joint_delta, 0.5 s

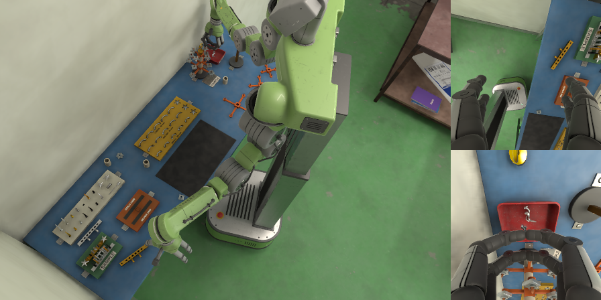R joints 54 21 30 35 151 114 -78, 392 -566 71, 4 19 -98, -97 25 1, 0, tips 18 -7 131, 18 7 131, -18 5 130, -18 -5 130. L joints 57 -20 74 57 123 145 -125, 298 531 213, 0 0 -100, 98 -18 0, 126, tips 18 74 147, 18 -74 147, -18 -74 147, -18 74 147. Torso joints 830. Base. Camera 150 791 1505, 2 -47 -88, -97 -21 9

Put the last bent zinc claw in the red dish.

R502525447488534433531500t500508494i500487492m500488493r500512492 B500500500
